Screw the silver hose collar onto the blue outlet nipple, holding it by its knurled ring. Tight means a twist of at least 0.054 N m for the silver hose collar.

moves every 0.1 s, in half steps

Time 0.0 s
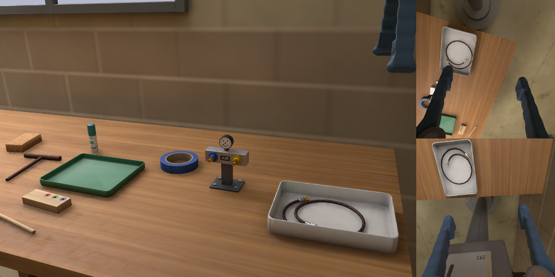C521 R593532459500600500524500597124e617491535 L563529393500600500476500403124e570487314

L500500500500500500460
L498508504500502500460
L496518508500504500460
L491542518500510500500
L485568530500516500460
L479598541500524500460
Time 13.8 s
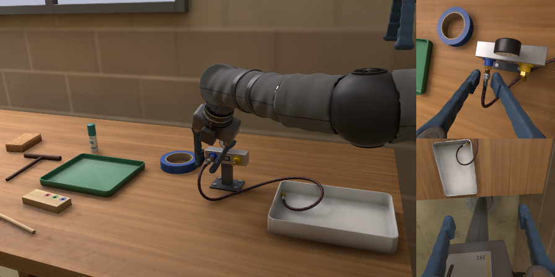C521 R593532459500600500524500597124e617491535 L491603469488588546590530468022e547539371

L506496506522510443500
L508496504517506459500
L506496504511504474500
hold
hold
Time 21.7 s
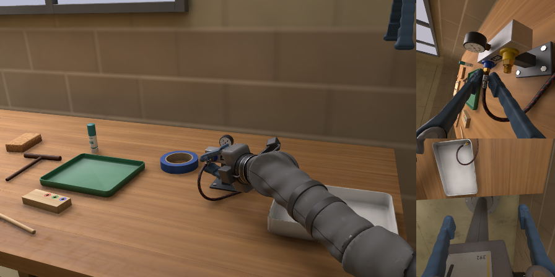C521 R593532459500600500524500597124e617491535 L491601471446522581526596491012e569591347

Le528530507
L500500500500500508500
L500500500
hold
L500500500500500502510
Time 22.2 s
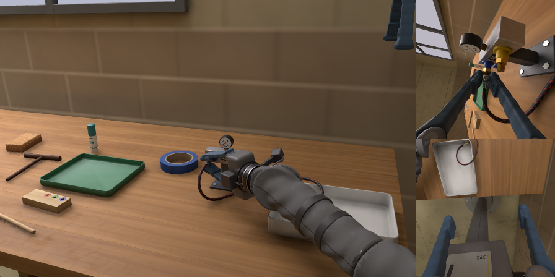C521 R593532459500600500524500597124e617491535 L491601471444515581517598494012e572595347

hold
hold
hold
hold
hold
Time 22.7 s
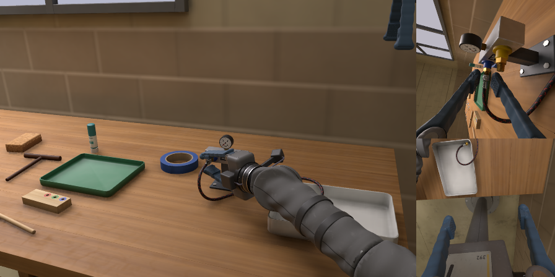C521 R593532459500600500524500597124e617491535 L491601471444515581517598494022e573595348

L500500500498500496500
L498502500489500468500e468464497
L498504500476500435500
L502504500465500409500
L506506498459500395500
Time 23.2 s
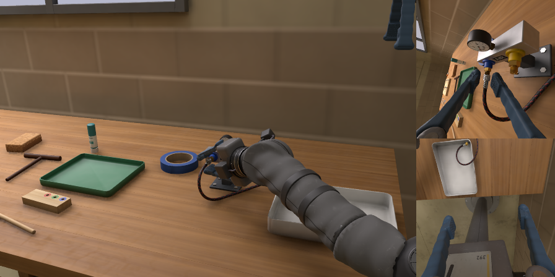C521 R593532459500600500524500597124e617491535 L490602471453541578548586484022e565586348

L508506494456500389500
L510504494458502389500
L512496496463502403500
L512492498472502423500
L510492500478502441500
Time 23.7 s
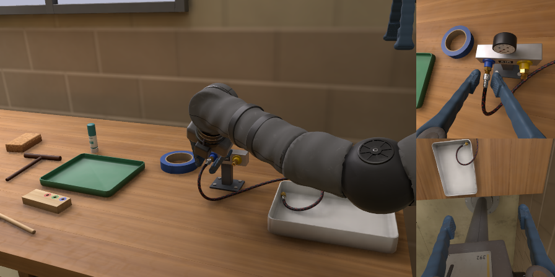C521 R593532459500600500524500597124e617491535 L491603470494577563589533468022e551559364

L506496500482500449500
L504498500483500455500
L504496500487500468500
hold
hold
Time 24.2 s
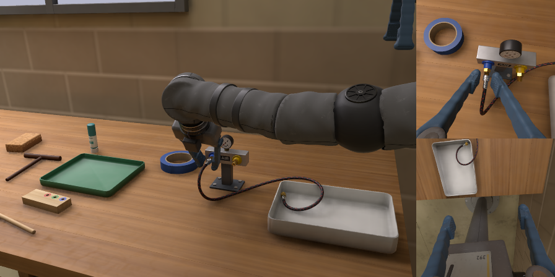C521 R593532459500600500524500597124e617491535 L492603470513581556594508466022e551547385

hold
hold
hold
L500500498500500500478
hold
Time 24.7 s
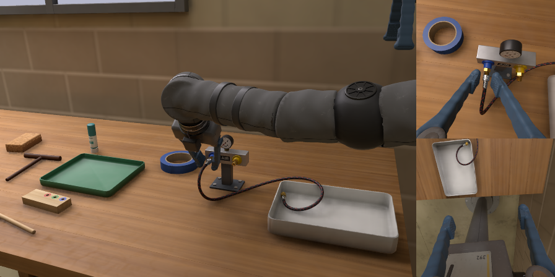C521 R593532459500600500524500597124e617491535 L492603470514582556594508466022e552546386

hold
hold
hold
hold
hold
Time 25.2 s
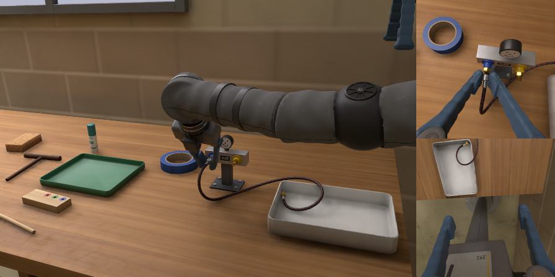C521 R593532459500600500524500597124e617491535 L492603470514582556594508466012e551546386

L498502500504500512500
L498502502509500524500
L496502502513500536500
L496500502517500543500e497566394
L496500502517500545500e505566404
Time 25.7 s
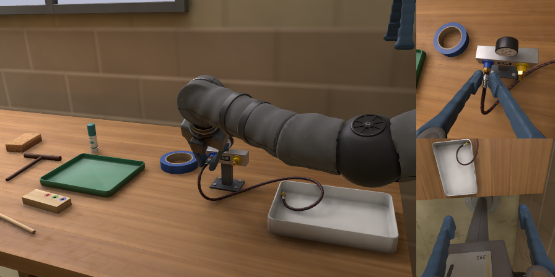C521 R593532459500600500524500597124e617491535 L492603470498579561590528467012e550554371

L494502502524500561500e517582397
L492500502529500581500e534600387
L492500502537502597500e552620388
L492498504541502607500e573636408
L494496504541504609500e594646441
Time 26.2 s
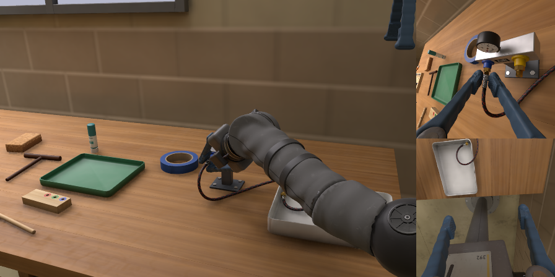C521 R594532459500600500524500597124e617491535 L491602470458550575558579480012e557574350

L496494504541504609500e615658480
L498496502529502585500
hold
hold
L500500502500500508500
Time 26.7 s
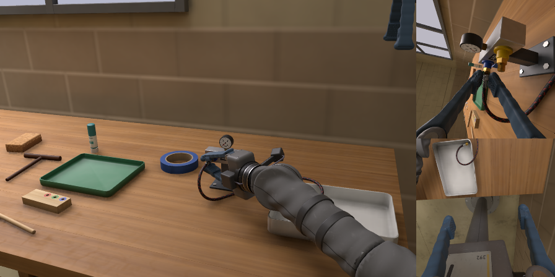C521 R593532459500600500524500597124e617491535 L491601471444515581518598494012e573596348

hold
hold
L500500502500500502510
hold
hold
hold
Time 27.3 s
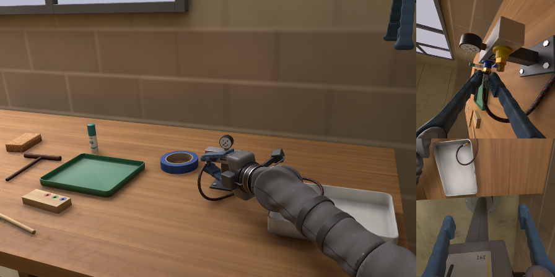C521 R593532459500600500524500597124e617491535 L491601471444514581517598494012e574596348

hold
hold
L498500500498500498500
L498502500489500472500e470468497
L498504500478500439500e434424498
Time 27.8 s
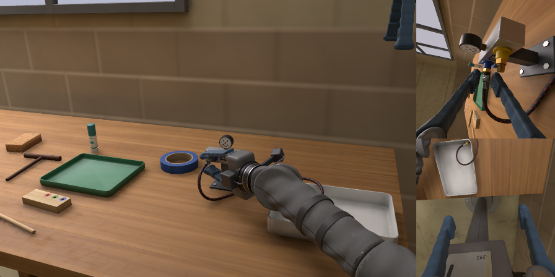C521 R593532459500600500524500597124e617491535 L490602471444517581520598493022e573595348

L500504500467500411500e404382511
L504508496459500395500e395358535
L508508494456502389500e404348565
L510502494456502387500e419348599
L512496496463502401500
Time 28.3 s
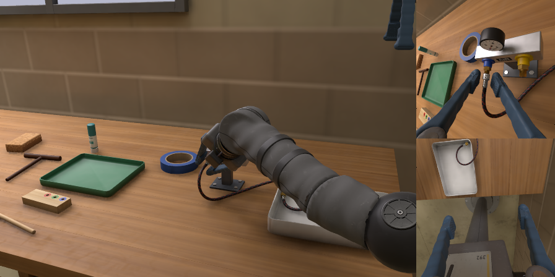C521 R593532459500600500524500597124e617491535 L490604471472565570575561473022e555571356

L512490498473502421500
L510492498478502439500
L506496498482500449500
L504498500481500455500
L504498498487500468500
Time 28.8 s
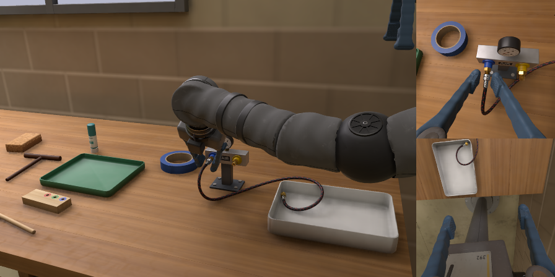C521 R593532459500600500524500597124e617491535 L492603470507581559593517466022e551552377

L504498498491500480500
hold
hold
hold
hold
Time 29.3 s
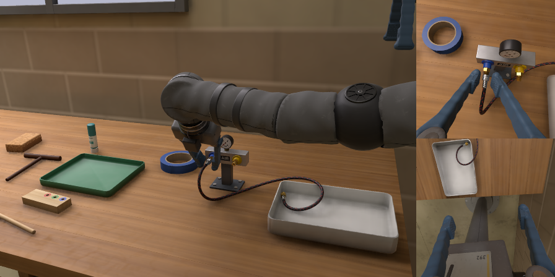C521 R593532459500600500524500597124e617491535 L492603470514582556594507466022e552547387

L500500500500500502478
hold
hold
hold
hold
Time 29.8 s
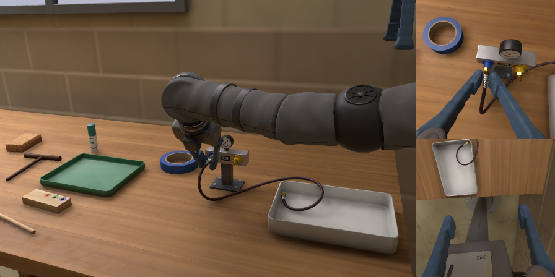C521 R593532459500600500524500597124e617491535 L492603470513582556594508466012e552547386

L500500500
hold
L498500500504500510500
L498502500509500522500
L496500500513500534500
L496500500517500541500
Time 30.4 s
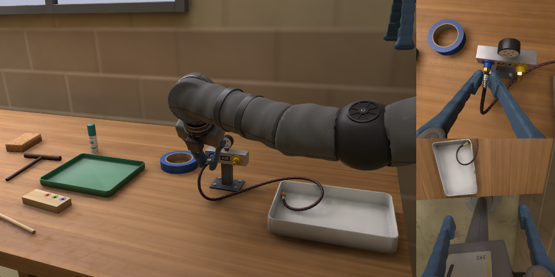C521 R593532459500600500524500597124e617491535 L492603470506581558592518466012e550552377

L496500500517500543500
L494502502522500559500
L494500502529500579500e534604389
L492500502537500597500e556626388
L492498502541502605500e575638408
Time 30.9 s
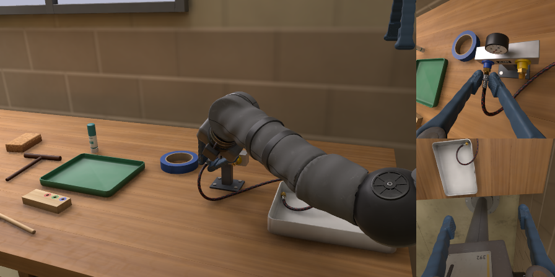C521 R594532459500600500524500597124e617491535 L491602470472565570575561473012e554570355

L494496504541502609500e594644437
L496494504541504609500e613652476
L498494502529502587500e600622501
L498496502516502555500e564574510
L498498500505500526500e528530507
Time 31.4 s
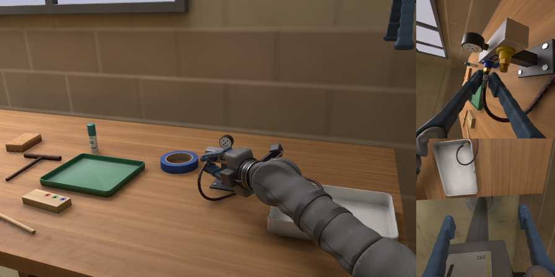C521 R593532459500600500524500597124e617491535 L491601471444518581521597493012e573596348

hold
hold
L500500500
hold
L500500500500500500510
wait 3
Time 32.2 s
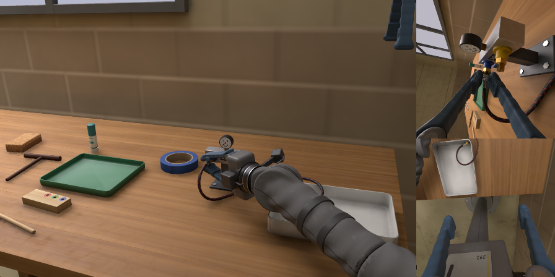C521 R593532459500600500524500597124e617491535 L491601471444515581517598494012e574597349

hold
hold
hold
L498502502491500476500
L498504502478500441500
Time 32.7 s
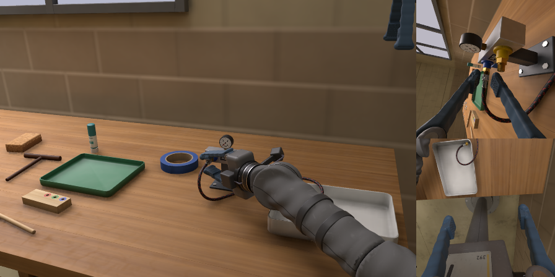C521 R593532459500600500524500597124e617491535 L490602471445519581523597492022e574596349

L500504500467500413500
L504506498459500397500
L508508494458500389500
L508504494456500387500
L510496496463502401500
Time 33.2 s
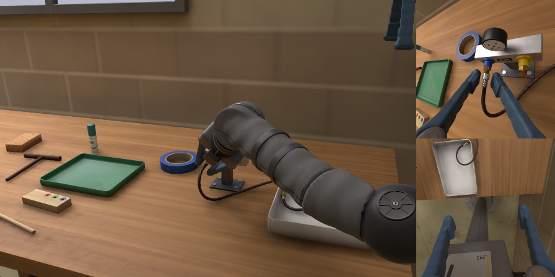C521 R593532459500600500524500597124e617491535 L490604471476568569579555472022e556572356

L512490498471502421500
L510492498478502439500
L508496498480500449500
L504498498481500453500
L504496500485500466500
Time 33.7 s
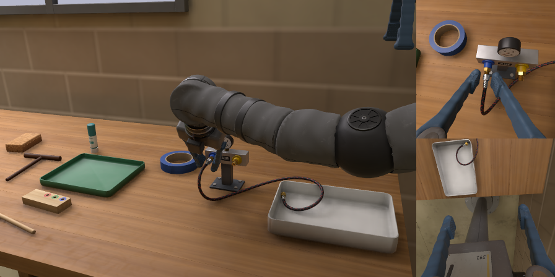C521 R593532459500600500524500597124e617491535 L492603470508581558593515466022e550553377

L502496498491500478500
L502498498
hold
hold
hold
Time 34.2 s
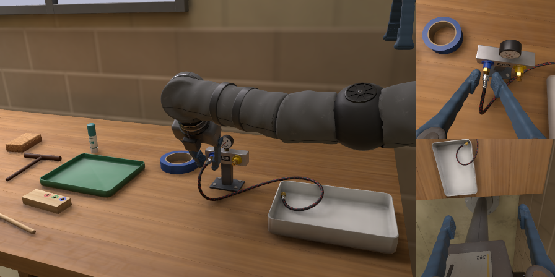C521 R593532459500600500524500597124e617491535 L492602470514582556594507466022e552547387

L500502500500500502478
hold
hold
L500500500500500500500
L500500500
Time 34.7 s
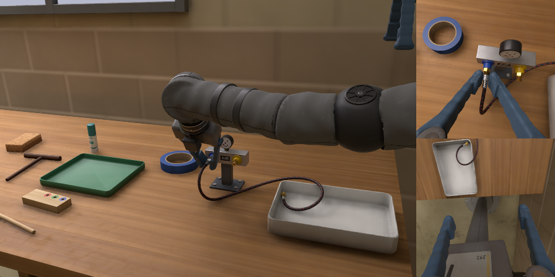C521 R593532459500600500524500597124e617491535 L492603470514582556594508466012e552547386

L498500500504500508500
L498500500509500522500
L498500500513500534500
L496500500517500543500e497574394
L496500500517500545500
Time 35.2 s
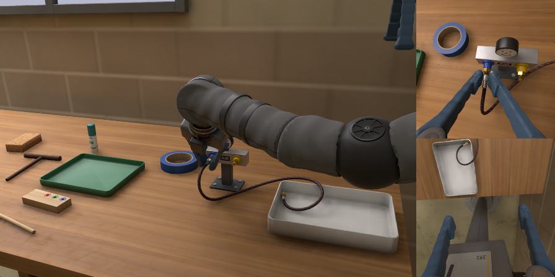C521 R593532459500600500524500597124e617491535 L492603470499579561591527467012e550555372

L494502502522500559500
L494500502529500579500
L492500502537502597500e556626390
L492498502541502607500e577640408
L494496504541504609500e596646439
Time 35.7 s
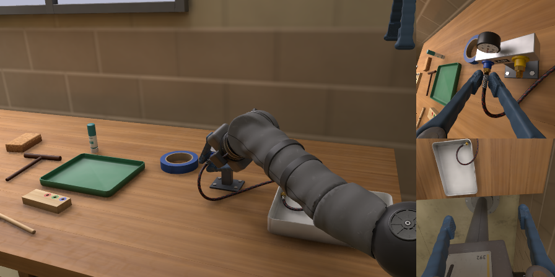C521 R594532459500600500524500597124e617491535 L491602471459551575559578480012e558576351

L496494504541504609500e615650476
L498494502529502587500e598618501
L498496502516500555500e564570510
Le528528507
hold
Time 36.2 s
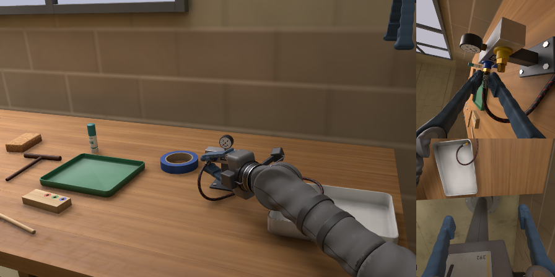C521 R593532459500600500524500597124e617491535 L491601471444516581518598494012e575597349

hold
L500500500500500502500
hold
hold
L500500500500500500510
hold
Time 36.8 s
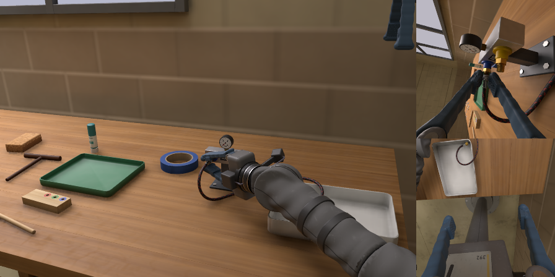C521 R593532459500600500524500597124e617491535 L491601471444515581517598494012e575597349

hold
hold
hold
L498502502491500476500
L498504502478500441500
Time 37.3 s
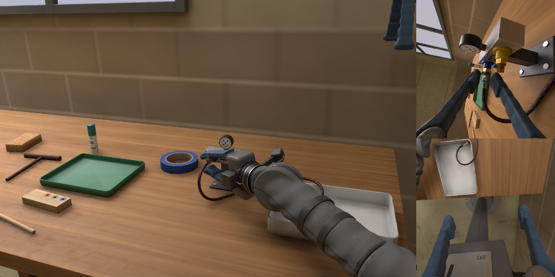C521 R593532459500600500524500597124e617491535 L491602471444517581519598493022e574597349

L498504500467500413500
L504506496461500397500
L508508494458500389500
L510504494458502387500
L510496496461502401500
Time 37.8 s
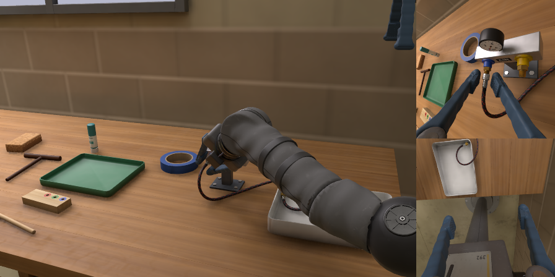C521 R593532459500600500524500597124e617491535 L490604471471564571574562474022e556573356

L510492498471502421500
L510492498476502439500
L508496498480500449500
L504496498481500453500
L504498498487500464500
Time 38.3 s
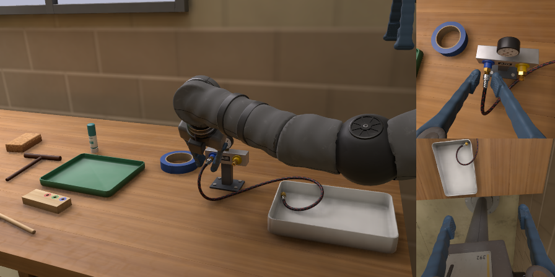C521 R593532459500600500524500597124e617491535 L492603470506581559592518466022e551553377

hold
L502500498
hold
L500500500
hold
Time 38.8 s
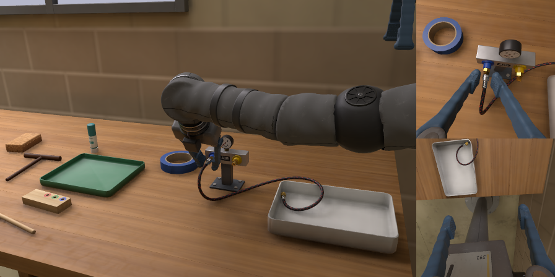C521 R593532459500600500524500597124e617491535 L492603470514581556594508466022e552547386

L500500500498500500478
hold
hold
hold
hold
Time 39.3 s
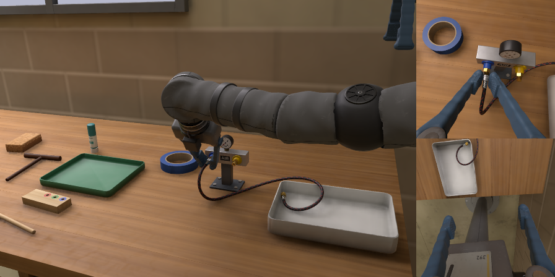C521 R593532459500600500524500597124e617491535 L492602470514582556594508466012e552547387

L498502500504500510500
L498502500509500524500
L496502500513500536500e491574394
L496502500517500541500
L496500500517500543500
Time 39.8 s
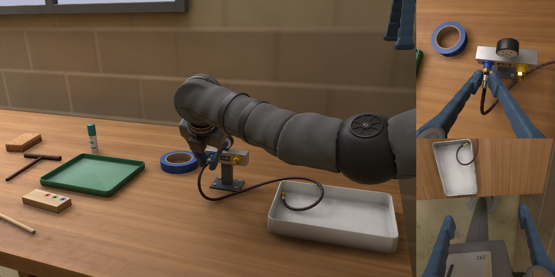C521 R593532459500600500524500597124e617491535 L492602470501580560591524467012e551556373

L494502500522500559500
L492502502529500579500
L492500502537500597500e558628390
L492498502541502607500e579640408
L492496504541502609500e598644439
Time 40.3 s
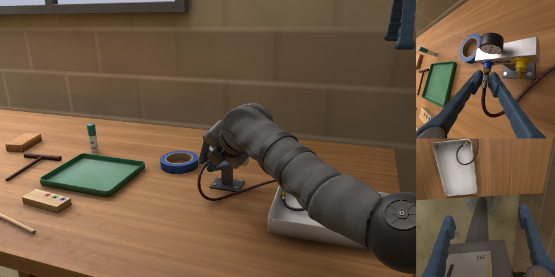C521 R594532459500600500524500597124e617491535 L491602471463556574565573477012e558577352

L494494504540504611500e615646476
L496496502529502587500e598614499
L498496502516500555500e564568508
Le526528509
L498500502502500510500
